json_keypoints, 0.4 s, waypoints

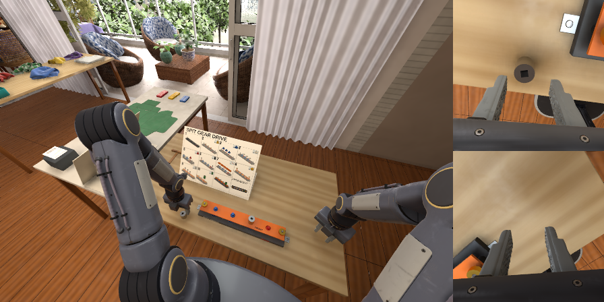R 402 -238 900, 0 0 -100, -57 -82 0, 37. L 317 344 852, -2 -1 -100, 6 -100 1, 48. Base. Camera 49 29 1595, 66 25 -71, 35 -94 0
{"right": {"points": [402.7, -238.5, 1020.0, 418.6, -215.2, 900.0, 386.0, -261.6, 900.1]}, "left": {"points": [318.8, 344.8, 972.3, 318.6, 310.2, 852.5, 314.4, 377.9, 852.2]}, "base": [0.0, 0.0, 0.000]}

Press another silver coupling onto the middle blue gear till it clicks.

{"right": {"points": [402.7, -238.8, 1019.9, 418.6, -215.5, 899.8, 386.0, -262.0, 899.9]}, "left": {"points": [315.2, 351.1, 964.6, 316.9, 317.1, 844.6, 312.7, 384.9, 844.6]}, "base": [-0.1, -0.1, 0.000]}
